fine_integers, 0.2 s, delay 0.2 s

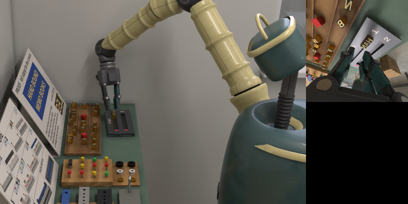R 663 -484 75, -24 40 -88, -85 -53 -1, 24. Base. Camera 215 1326 997, 14 -89 -43, -98 -18 5
66281,-48406,7529,-24856,13706,6108,2416,0,0,0

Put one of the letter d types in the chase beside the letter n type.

69839,-48794,7936,-29728,3463,7390,2416,-7,1,-4
